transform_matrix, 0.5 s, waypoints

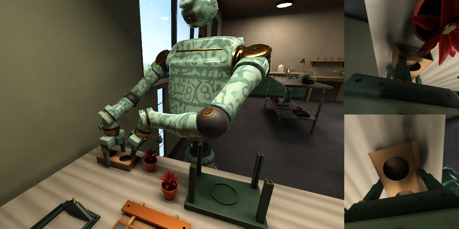R 431 -182 27, -2 0 -100, -92 -39 2, 93. L 373 -119 47, 18 -38 -91, 91 42 0, 0. Base. Camera 682 460 461, -66 -68 -33, -71 70 0
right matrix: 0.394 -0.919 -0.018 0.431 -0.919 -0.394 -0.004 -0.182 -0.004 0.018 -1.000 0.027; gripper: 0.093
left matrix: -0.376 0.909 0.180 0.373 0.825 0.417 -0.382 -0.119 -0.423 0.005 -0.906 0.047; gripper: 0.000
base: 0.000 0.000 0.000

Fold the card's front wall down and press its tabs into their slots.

right matrix: 0.394 -0.917 -0.055 0.433 -0.919 -0.393 -0.025 -0.181 0.001 0.061 -0.998 0.030; gripper: 0.088
left matrix: -0.377 0.909 0.178 0.374 0.825 0.417 -0.382 -0.120 -0.421 0.003 -0.907 0.055; gripper: 0.001
